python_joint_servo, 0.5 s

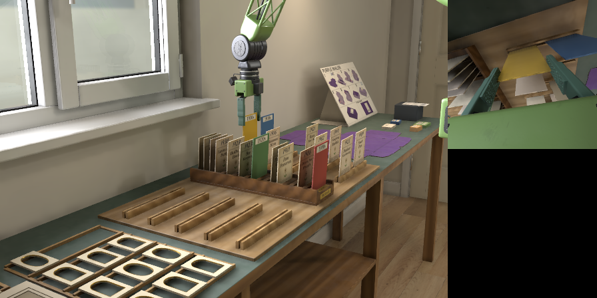R joints 0 56 94 0 30 -13, 928 -1 160, 0 0 -100, 22 -98 0, 89. Torso joints 816. Camera -266 1244 489, 71 -66 -24, -69 -73 -2
arm.servo_j([0.001, 0.984, 1.640, 0.001, 0.518, -0.221])
arm.gripper.move(0.089)
torso.move(0.816)

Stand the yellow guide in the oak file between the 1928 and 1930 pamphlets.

arm.servo_j([-0.052, 0.847, 1.704, 0.007, 0.582, -0.172])
arm.gripper.move(0.087)
